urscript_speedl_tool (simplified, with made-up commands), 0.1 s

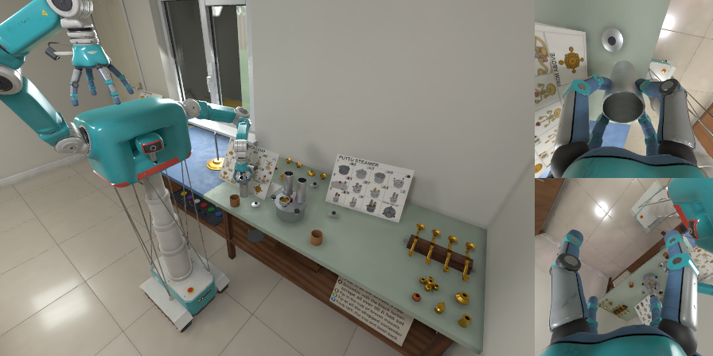R -452 183 696, 0 100 0, 62 0 79, 126, tips 0 -73 123, 72 0 123, 0 72 123, -72 0 123. L -139 783 1167, 0 100 0, 29 0 -96, 44, tips 0 29 122, 30 0 122, 0 -29 122, -28 0 122. Base. Camera 970, 0 55 84, 100 0 0

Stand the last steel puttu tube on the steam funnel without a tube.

right: speedl(in_tool([0.000, 0.000, 0.000, 0.00, 0.00, 0.00]), a=5)
right: rq_move(0)
right: set_thumb([0.000, 0.000, 0.000])
right: set_index([0.000, 0.000, 0.000])
right: set_middle([0.000, 0.000, 0.000])
right: set_ring([0.000, 0.000, 0.000])
left: speedl(in_tool([0.141, 0.140, -0.087, 0.00, 0.00, -0.24]), a=5)
left: rq_move(196)
left: set_thumb([0.000, 0.000, 0.000])
left: set_index([0.000, 0.000, 0.000])
left: set_middle([0.000, 0.000, 0.000])
left: set_ring([0.000, 0.000, 0.000])
set_base([0.000, 0.000, 0.00])
